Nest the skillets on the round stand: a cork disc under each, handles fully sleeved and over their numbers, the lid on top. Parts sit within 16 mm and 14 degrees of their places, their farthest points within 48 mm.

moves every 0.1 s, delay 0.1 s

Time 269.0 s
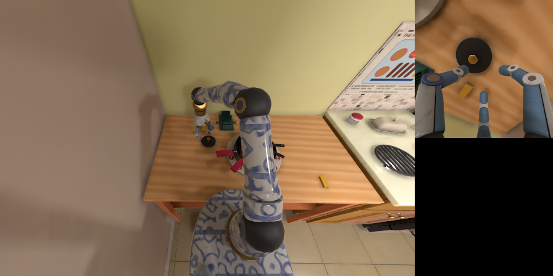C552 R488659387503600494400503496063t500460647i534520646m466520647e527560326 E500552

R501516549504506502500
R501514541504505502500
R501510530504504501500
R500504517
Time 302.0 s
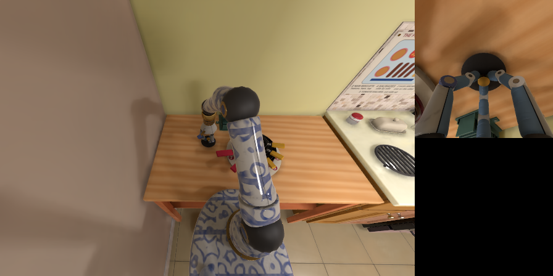C552 R497670382500600500455500589016t500483646i514508647m488507647e517556320 E500552

hold
R500493500
R501486499
R507475497
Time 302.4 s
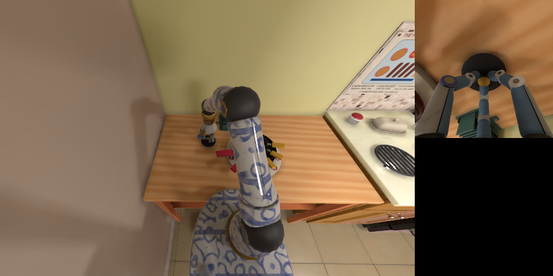C552 R497668382500600500455500589015t500483646i514508647m488507647e517556320 E500552

R513464495
R520457493t500517491i478486485m520488486
R526454492t500519490i476485483m522487484
R529458490t500521489i473483481m525485482
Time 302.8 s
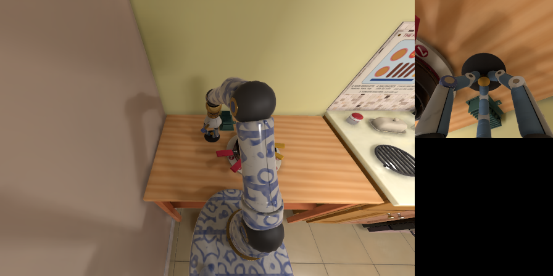C552 R504652379500600501455499589015t500483646i514508647m488507646e521548313 E500552

R532463489t500521488m524486482
R536470488
R541477486
R546486484
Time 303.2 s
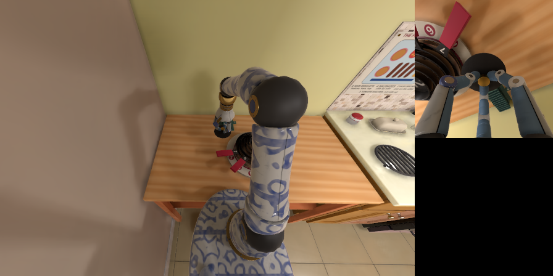C552 R519638374499600501455499589015t500484646i514508647m488507646e528540302 E500552

R549493483
R551497483
R551499482
R552500482
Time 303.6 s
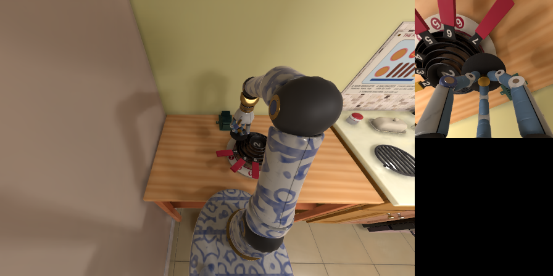C552 R540635367499600501455499589015t500484646i514508647m488507646e534536294 E500552

R550500483
R541499486
R530499489
R516499494
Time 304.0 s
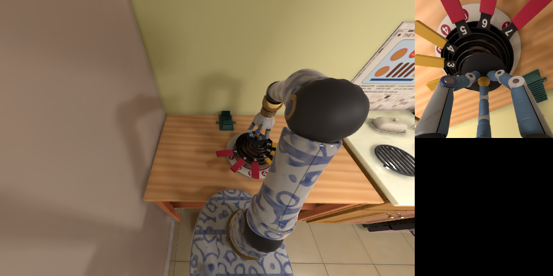C552 R560635360499600501455499589015t500484646i514508647m488507646e539535290 E500552

R507499498
hold
hold
R500499500
hold
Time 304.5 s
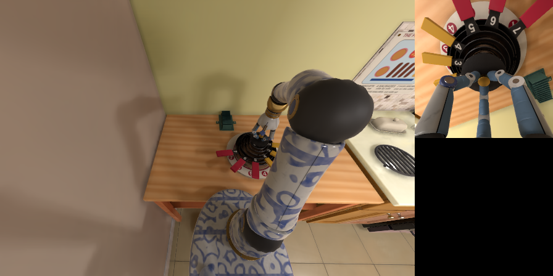C552 R563635359500600500455499589015t500484646i514508647m488507646e541535290 E500552

hold
R500503502
R500507504
R500511505
R500512505500500499500m523485483
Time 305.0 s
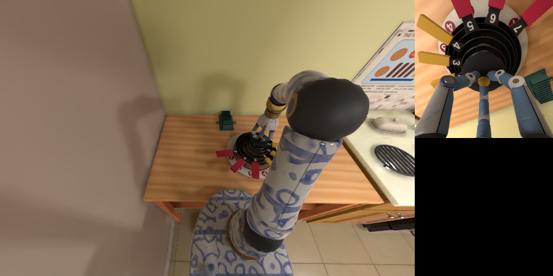C552 R563638360500600500455500589015t500484646i514508647m488507646e541536291 E500552

R500510503
R500508500
R500506500
R500504500
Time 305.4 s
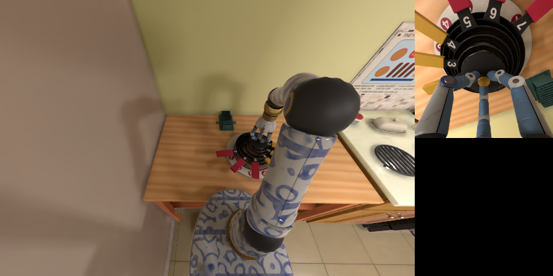C552 R563642361500600500455500589015t500484646i514508647m488507646e541537295 E500552

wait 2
R500501500t500516492i480487487m518489488
Rt500506498i493495497m507496497
Rt500499500i501500500m499500500
Rt500499500i501501500m499500500
Rt500498500i501501500m499501500
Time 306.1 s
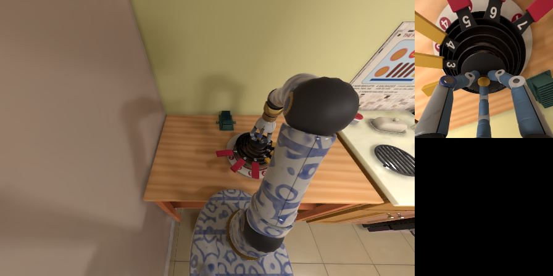C552 R563643362500600500455500589018t500482647i515509647m487508647e541537295 E500552

Rt500498500i501501500m498501500
Rt500495500i505503500m494504500
Rt500493500i508505500m491505500
Rt500496500i508505499
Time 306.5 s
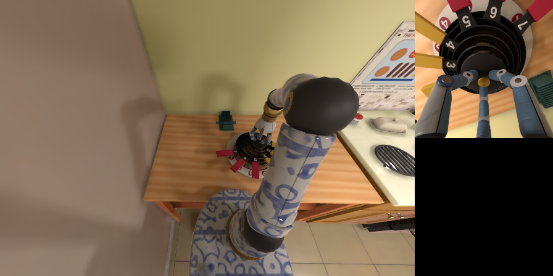C552 R563643362500600500455500589025t500478647i518510647m483510646e541537295 E500552

Rt500498500i504502500m496502500
R500499500i501500500
R500495500i499499500
R500489500
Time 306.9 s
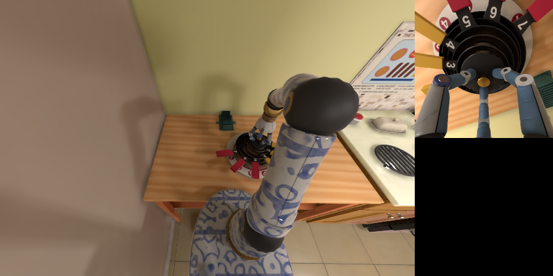C552 R563643361500600500455500589036t500475647i523513647m478513646e541537295 E500552

R500480499
R500472498i499500500
R500465493
R500462489
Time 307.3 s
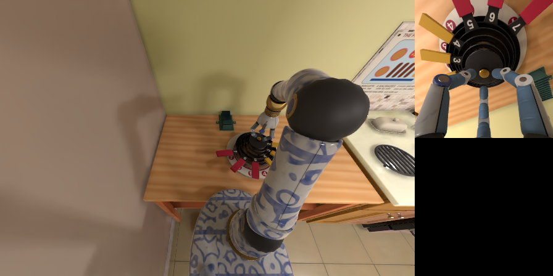C552 R563633361500600501455500589035t500475647i522513647m478513646e541535291 E500552

R500468489
R500477492
R500487496
R500495499
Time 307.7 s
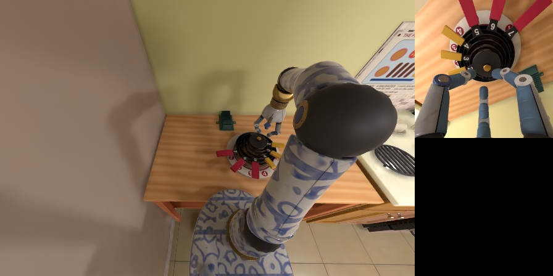C552 R563620357500600501455500589035t500475647i522513647m478513646e539532283 E500552

R500499500
R500499500
hold
hold
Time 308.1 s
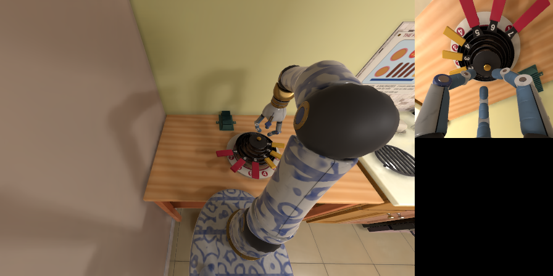C552 R563620357500600500455500589035t500475647i522513647m478513646e539532282 E500552

hold
hold
hold
hold
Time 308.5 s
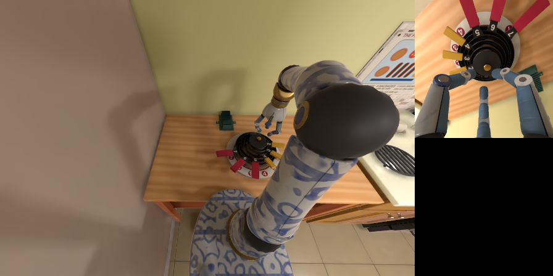C552 R563620357500600500455500589035t500475647i522513647m478513646e539532282 E500552

hold
hold
hold
hold
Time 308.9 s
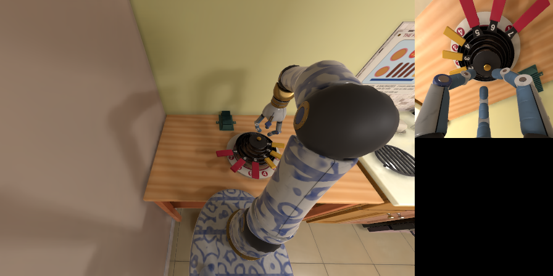C552 R563620357500600500455500589035t500475647i522513647m478513646e539532282 E500552

done
